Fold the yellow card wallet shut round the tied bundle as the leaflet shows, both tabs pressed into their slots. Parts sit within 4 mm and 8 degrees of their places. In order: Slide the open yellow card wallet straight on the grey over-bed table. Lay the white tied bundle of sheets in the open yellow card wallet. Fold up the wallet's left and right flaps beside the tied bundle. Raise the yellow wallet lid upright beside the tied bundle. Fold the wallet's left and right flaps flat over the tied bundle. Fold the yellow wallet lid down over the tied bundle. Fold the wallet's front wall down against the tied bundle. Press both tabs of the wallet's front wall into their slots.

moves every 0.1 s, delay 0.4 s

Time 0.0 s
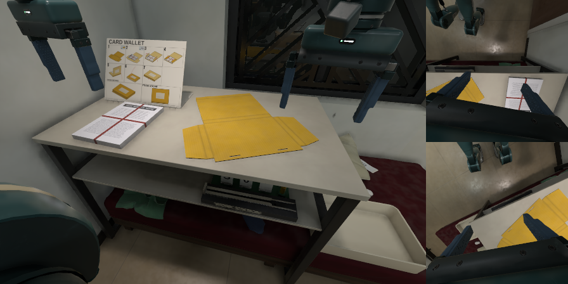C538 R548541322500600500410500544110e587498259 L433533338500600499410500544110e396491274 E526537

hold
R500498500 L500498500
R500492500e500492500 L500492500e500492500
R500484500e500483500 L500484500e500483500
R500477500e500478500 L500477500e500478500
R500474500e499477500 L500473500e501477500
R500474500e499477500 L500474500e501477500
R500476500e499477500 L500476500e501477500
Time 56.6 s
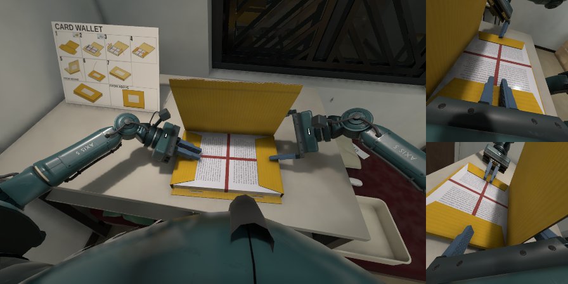C550 R542606341415549521483439577108e616575260 L491614332587548492491501400015e395585279 E509549

hold
hold
hold
L492508501499500502500
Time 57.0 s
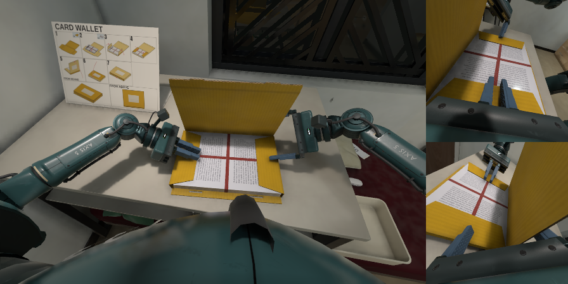C550 R542606341415549521483438577107e616575260 L490614333588547492491501400015e394585279 E509549

L493506501499500500500
L493505501499500499500
L493504502499500498500
hold
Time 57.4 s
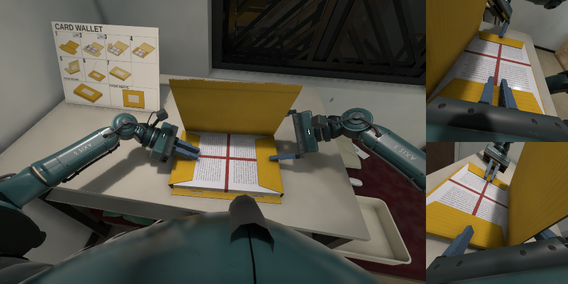C550 R542606341415549521483438577107e616575260 L489614333588547492491501400015e394585278 E509549

hold
hold
L495504501500500503500
L490504501
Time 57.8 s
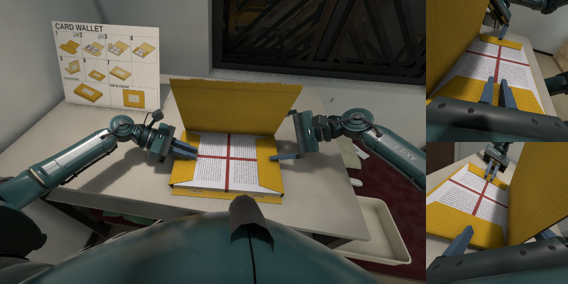C550 R542606341415549521483439577108e616575260 L488613333590542492491500400015e394586277 E509549

L488502502
L490500502
L495497502
L500495501500500501500
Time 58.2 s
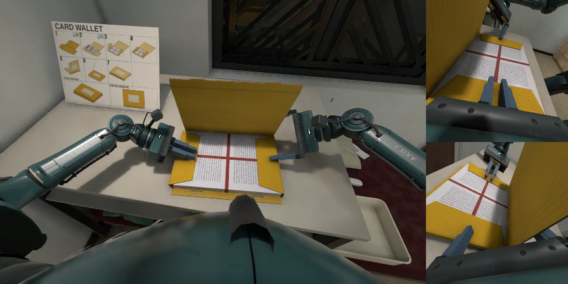C550 R542606341415549521483439577108e616575260 L487613333590544492491500400015e394586277 E509549

L501496501
hold
hold
hold
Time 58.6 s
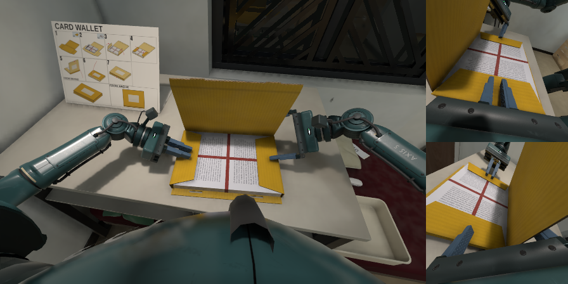C550 R542606341415549521483439577108e616575260 L484612333589545492491500400015e392584276 E509549

R499514497503499498490 L501509501
R499513494504498498490 L502515501
R499513492505497497490 L502514500
R499510492507497497490 L499510500
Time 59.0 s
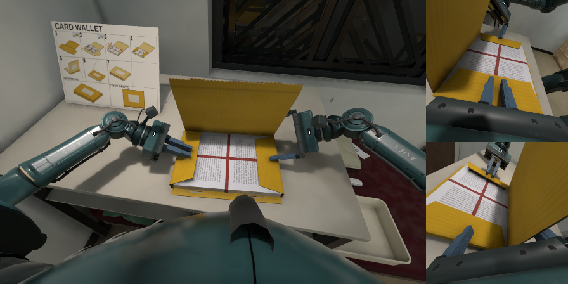C550 R542606341415549521483439577108e616575260 L484611333589545492491500400015e391583276 E509549

R500510491508496497490 L497511500
R500509492507496498490 L497510500
R501510491507495498490 L497507499
R501510492506495496490 L495503499
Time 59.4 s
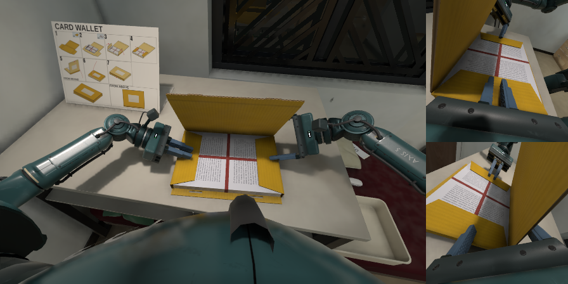C550 R542607339416550521480436574091e617576259 L484613333590544492491501400015e392585276 E509549

R504508493503493487490 L488498500
R507505496499491478490 L480492501500500503514
R509504497497491474500 L467488503501500507500
R511505497497491473505 L458487503501500512529
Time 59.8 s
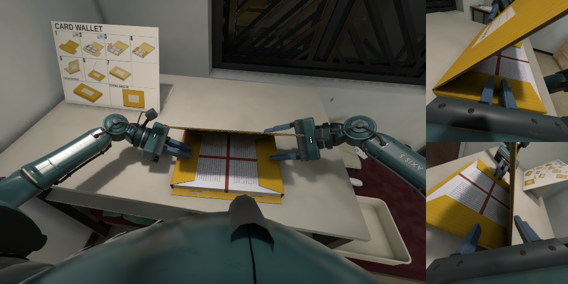C550 R542608335416549521476430567068e618576256 L483613333590544492491501400015e392584275 E509549

R511507496498491473500 L469483497501500519500
R510507495498491473504 L487480487502500526522
R507509495498494475500 L499482480504500527500
R505512496499497479500 L506488478506499525509
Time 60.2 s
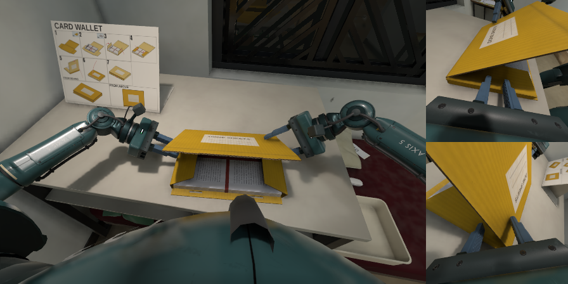C550 R544608334432572511449442563057e619570261 L472610333586550493492500400031e387579274 E509549

R504514497499498485500 L521495477509499522500
R502516498499499491500 L537498478512498520505
R502517499 L545499479513498519500
R502516500 L547500480513497517500
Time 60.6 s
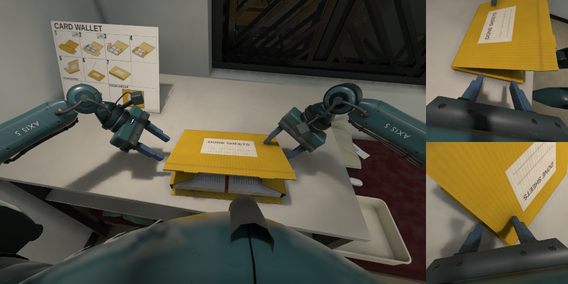C550 R547611332460592504426465558063e616564270 L467602328563577496491502400061e380566275 E509549

R502512500 L547503481511497515500
R501507501499501498500 L547506481509496513500
L545509482508496512500e570511533
L542512483507496512500e566495532
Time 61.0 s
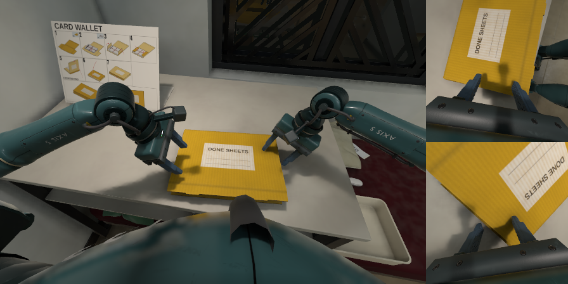C550 R548616331470595503422473556063e613564273 L482601318538592512491517402067e390570287 E509549

L536513486506497511500e557484528
L528512490506497508500e546481520
L515507495e526487510
L505503498501500501500e508496503
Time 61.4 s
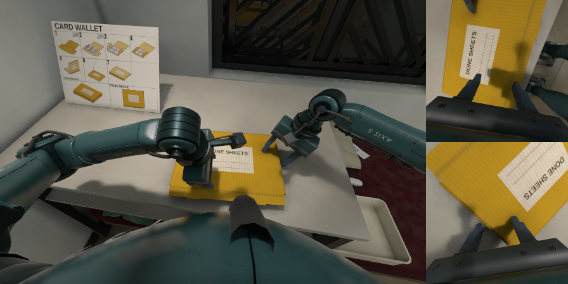C550 R548617331470595503422474556063e613564273 L502604310519595527492529405067e418577303 E509549

hold
hold
L501500501
hold
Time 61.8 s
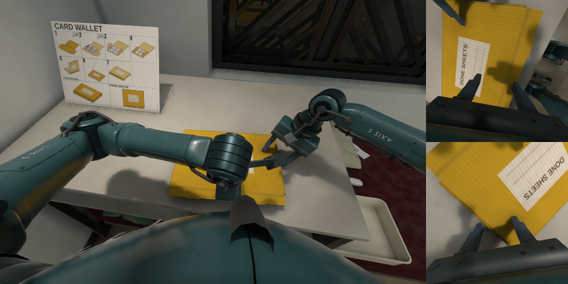C550 R548617331470595503422474556063e613564273 L511607306508594534492535407067e437571312 E509549

L501503500499500500500
L501509498e500498501
R501499501499500499500 L501512498e499497502
R502487502500499499500 L501512499e499496502
R497480507501495498500 L500509500499500500500e498497501
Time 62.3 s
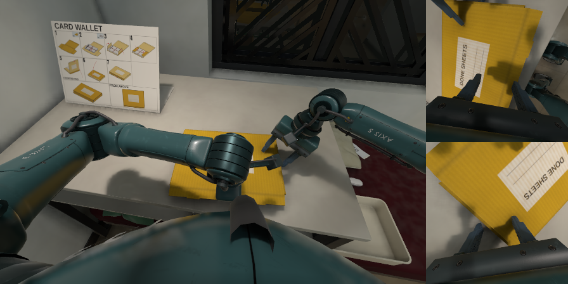C550 R548617331470595503422474556063e613564273 L511608306508594534492535407067e437571312 E509549

R489482515501488496500 L500506500
R478491525501484495500 L500506500
R469495534502481494500
R464495539502480494497 L500505500
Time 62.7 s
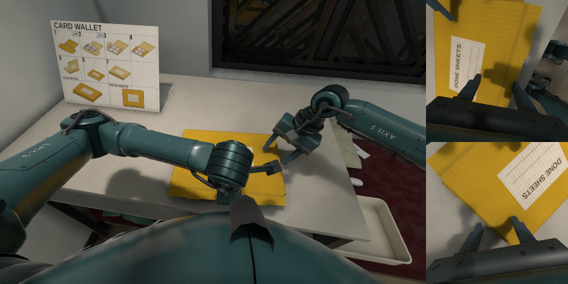C550 R548613331471596503421474555063e613563273 L511612305508594533491534406067e437570312 E509549

R463495541502480494500
R465499540502483494500 L500506501
R469504538502488493500
R473510533501492491500
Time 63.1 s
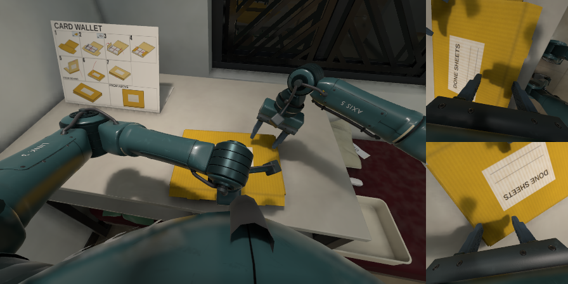C550 R538609343478597498408480533063e602560285 L511612305508594532491533406066e437569313 E509549

R479523522500496490500 L500506501
R484533510500499491500
R492530497501500494500 L500507501
R496519489501500497500 L500508502
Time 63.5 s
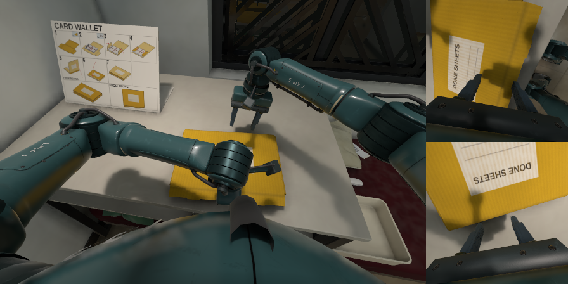C550 R524610359488599495401488512060e576554299 L511612305508594532491533406066e437569313 E509549

R500508490 L501510504501500500500
R500503494 L501512507
R499502495 L501513510
R498503494 L501512513
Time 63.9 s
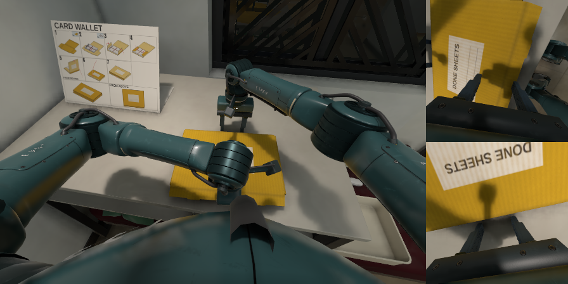C550 R518621361499600495400500509060e556555301 L512613305508594532491533406066e437569313 E509549

R498503493 L501511515
L501509517
R498503491 L501507517
R498503490 L501505518
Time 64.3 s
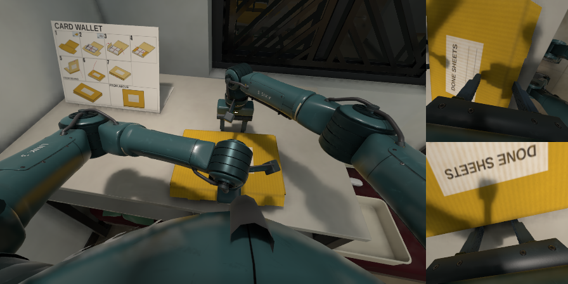C550 R518621360500600497400500509060e560557301 L512614306508595530490531405069e436570313 E509549

R498503489 L501503520
R498503488 L502503522
R497503487 L502503525
L501503527
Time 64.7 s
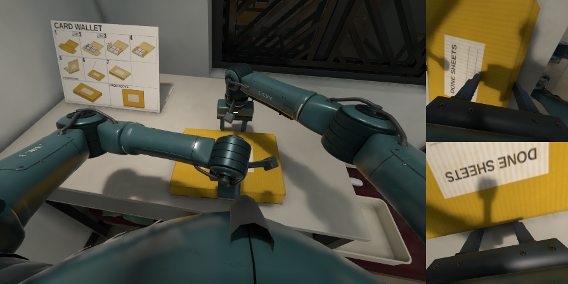C550 R518621360500600498400500509060e561557300 L512616309508596528490529405072e436569313 E509549

R495503486 L501503526
hold
hold
hold
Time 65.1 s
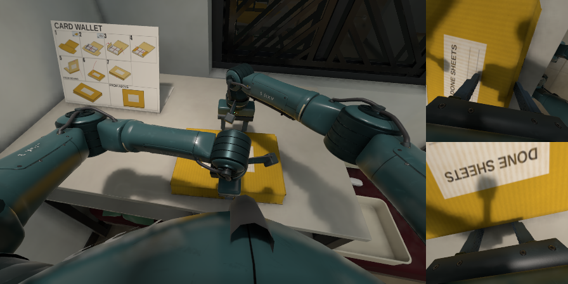C550 R519621360500600499400500510060e562557300 L512616310507597525489526404075e435569313 E509549

hold
L500501517507498499504
hold
L500501516507498499490
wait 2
L500501517507498499495
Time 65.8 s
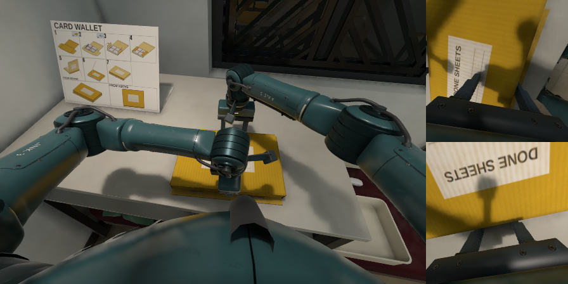C550 R519621360500600499401500510060e563557300 L512616312508596527489527404074e435569313 E509549

R495503489 L500502516
R495503491 L499502511
R495502494496499500500 L499503507
R495500497500499500500 L499503505
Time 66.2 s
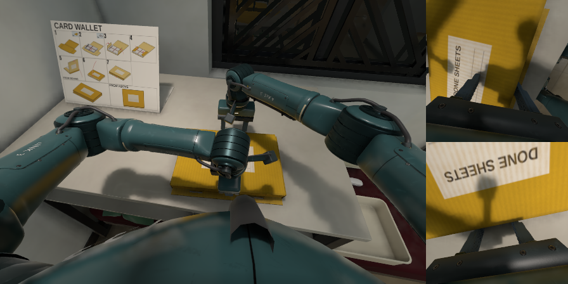C550 R519621360500600499401500510060e563557300 L512616312508596527489528404072e435569313 E509549

R496498500504499500500 L499503503
R497495500507500500500 L499503501
R498493500509500499500 L499503500
R498493498510500499500 L499503500
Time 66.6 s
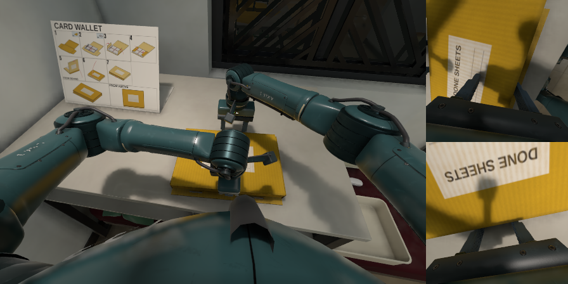C550 R519621360500600498400500510060e562557300 L512616312508596529490529405071e435569313 E509549

R498495496508500500500 L499503500
R499497494 L499503500
R498499494 L499503500
hold
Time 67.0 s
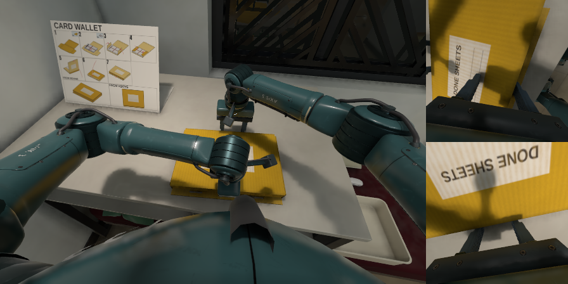C550 R518620360501600508400500509060e567556300 L512617311508594532491533406070e435569312 E509549

hold
L500502501
L499502500
L499502499
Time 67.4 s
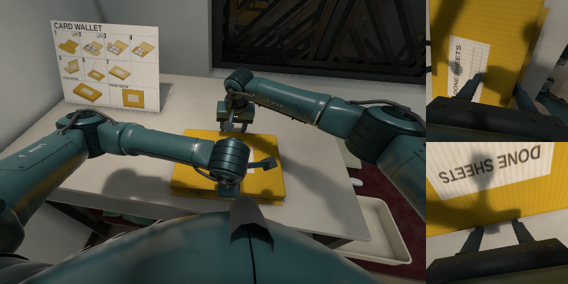C550 R518619360502599517400500510060e571556299 L512617311508594533491533406070e435570312 E509549

L499502498
hold
hold
hold
L500502500
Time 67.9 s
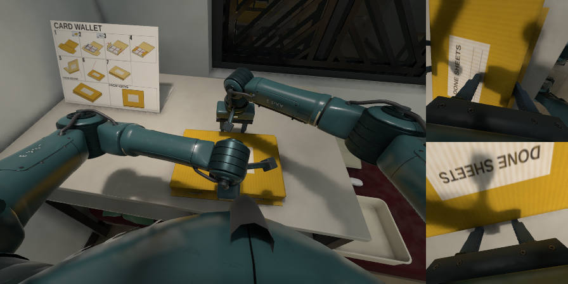C550 R518619359501599516400500510060e571556299 L512617310508594533491533406070e435570312 E509549

L500502499
L500502498
L500503498
L500503498
L500502499499500500506
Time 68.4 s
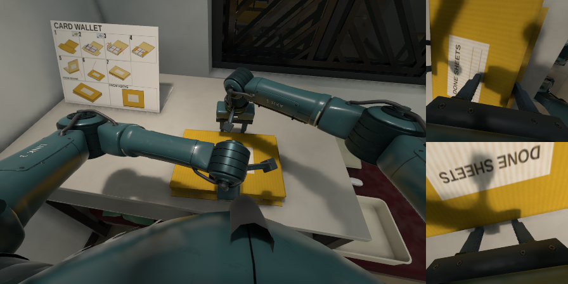C550 R518619359501599516400500510060e571556299 L512617310508594533491534406070e435570312 E509549

hold
hold
hold
hold
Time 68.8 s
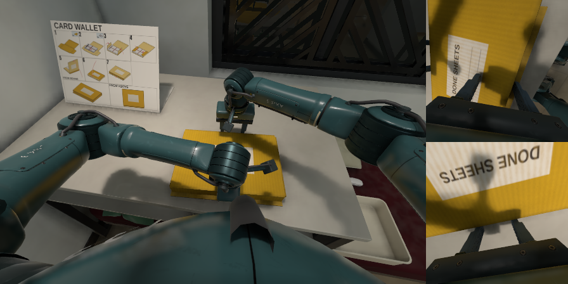C550 R518619359501599516400500510060e571556299 L512617309508594533491534406070e436570312 E509549

R499500497 L500501502
R499500496 L500501505
R499500495 L500501508
R498500494 L500501510
R498500492 L501501512
R498500491 L501501513
hold
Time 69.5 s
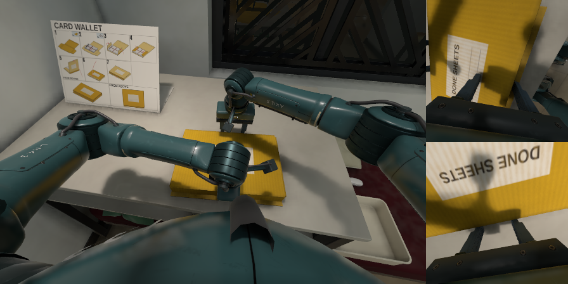C550 R518619359501599517400500510060e572556299 L512617309508594532491533406070e435570312 E509549

hold
R496500490497499500500
hold
R496500491 L500502512
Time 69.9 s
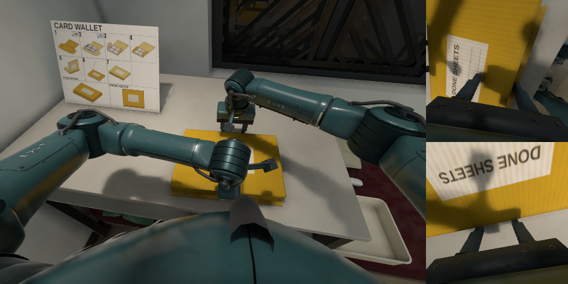C550 R518619359502598518401500510060e572556299 L512617310508595531490532406070e436570312 E509549

R497500492 L500503512
R497500494 L500506511
L500509509
R497500495 L500511507
L500512507
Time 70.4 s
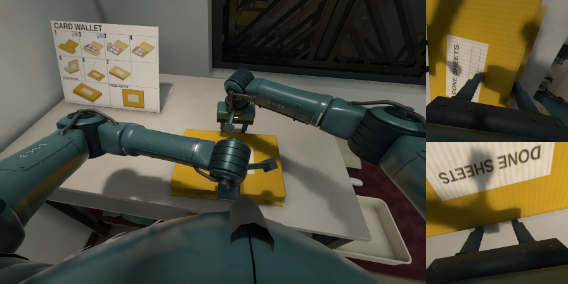C550 R518619359502598518401500510060e572556299 L512617310508595531490532406070e435570312 E509549

R497500496
hold
hold
R497500500497499501500 L499505503
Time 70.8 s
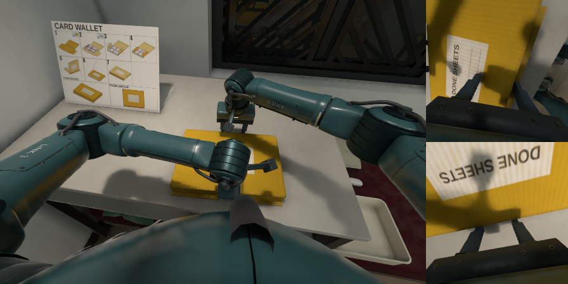C550 R518619360502598517401500510060e572557299 L512617310508594532490533406070e435570313 E509549

R498499504496499501500 L499499498
R499494510494499501500 L498491491
R503486512491500501500 L496482487499500499510
R513475508488500505500 L487472493498502495503
R525468502487499509509 L475467501495503491504
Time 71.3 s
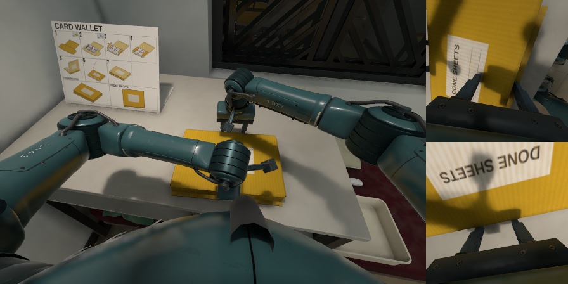C550 R518619360502599516400500510059e571556299 L512617310508594532490533406070e435570313 E509549

R533468498493500510500 L467469507493503490500
R534471494500500509516 L465474509494503490509
R535474490504501508500 L463478512494502491500
R535476485504501508508 L462480514494502491506
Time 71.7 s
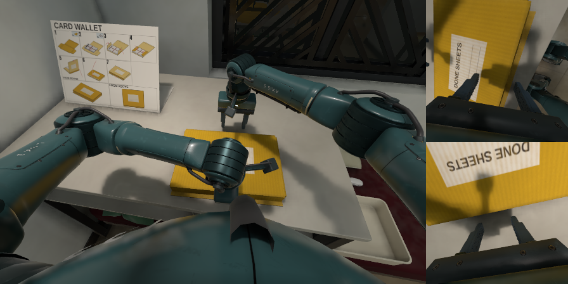C550 R520613363498600503400498509060e565553301 L509610306511594531491532406074e433568313 E509549

R536480477504501508500 L460482517494502491500
R538483469504501508507 L459484520495502491506
R539485464504501508500 L457488523495502491500
R539487462504501508508 L455491525494502491506
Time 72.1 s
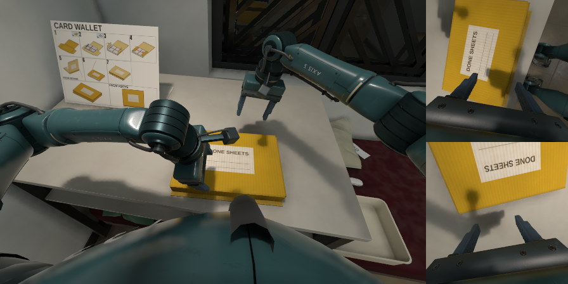C550 R534600361484599500402484509077e583549297 L495598310526594522492524403082e407561306 E509549

R538488462503501508500 L454493527494502490500
R536489464503500507500 L457494526495502491500
R522494477502500505500 L473496516497502494500
R508499492 L491498506499501498500
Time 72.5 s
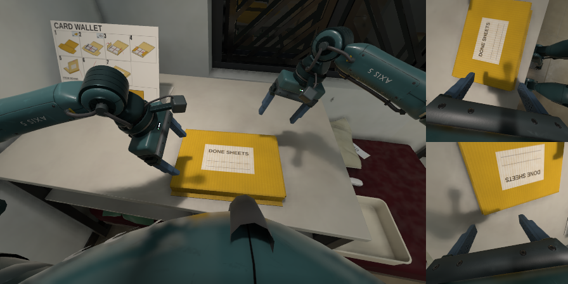C550 R550592349473596507404472509092e607550284 L477591318540591513492518402094e385554289 E509549

R500501500
hold
hold
hold
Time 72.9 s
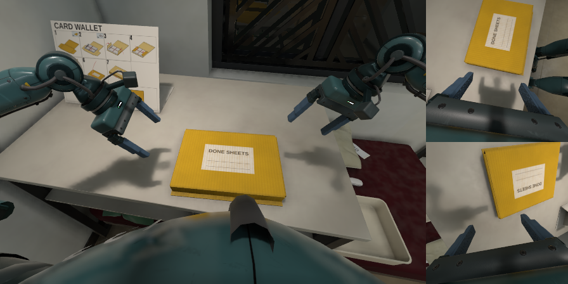C550 R564587335464592513408463508100e622551266 L461589328551586506491512401100e376548277 E509549

hold
R499501500
hold
hold
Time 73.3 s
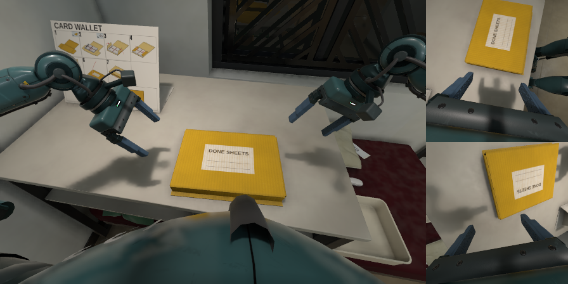C550 R564588335464592512408462509100e623551265 L461589328551586505491512401100e376548277 E509549

hold
R490516491499500503495 L502519505498500500500
R479532482497499505490 L504538510495500501500
R475538480497498507500 L506545511494501501500
R475534484497498507495 L508540509494501501500
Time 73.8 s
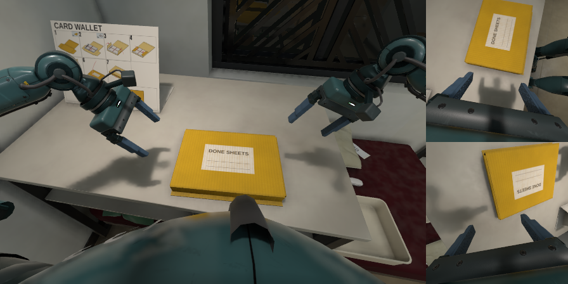C550 R564588335464592512408463509100e622551266 L461589328551586505491512401100e376548277 E509549

R477529489497499507500 L509537505495500500500
R478525494497499506500 L510534503496500500500e512514511
R480522498 L512531500497500500500e511511510
R481518501 L514525499
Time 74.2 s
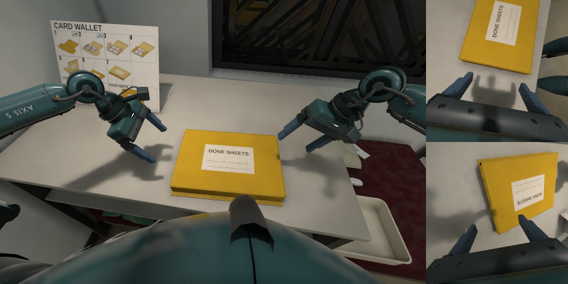C550 R555600328456590508411456508086e623556263 L463603331550587499490505401100e379554281 E509549

R484511501 L511516499
R487504501 L508507499
R491501501
R492500501500500501500 L502500499
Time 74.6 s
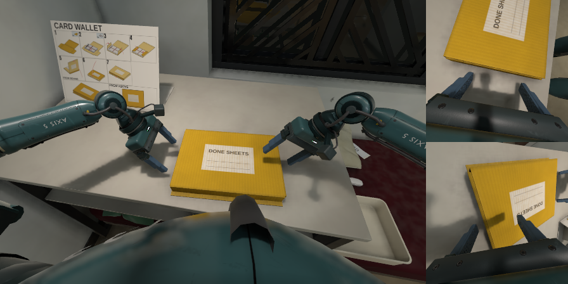C550 R546610326451587505414450509085e620562264 L468617332550586494490499401100e384560286 E509549

hold
hold
hold
R504499499 L496498501
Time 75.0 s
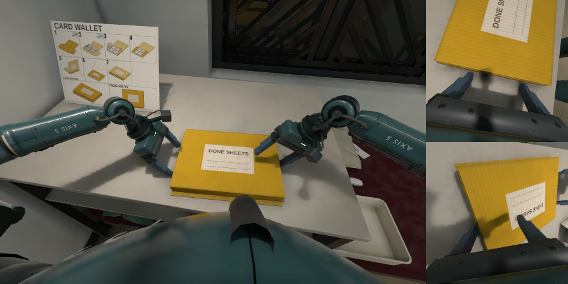C550 R542612327451587505413451509085e617564267 L470620332550586494490499401100e386563287 E509549

R511496499 L491494501
R523483498 L484479502
R531470497500500500508 L479464502
R533463496500500497500 L478457502
R531463496499500495515 L480460502
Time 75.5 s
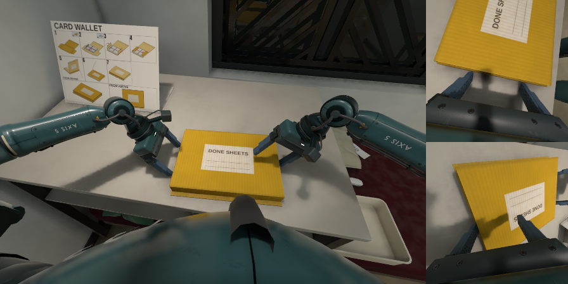C550 R541612326451587505414450509085e617564267 L470620332550586494490499401100e386562287 E509549

R528464497499500495500 L483464503
R525466498499500495500 L486468502
R516479498 L492480501
hold
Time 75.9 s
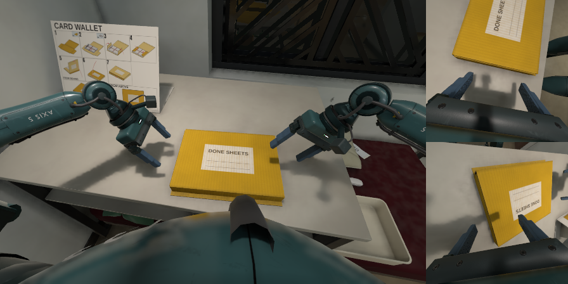C550 R553602325452587505413451509093e623559262 L462607333550586494490499400100e381556283 E509549

hold
hold
R500500500500500499500
hold
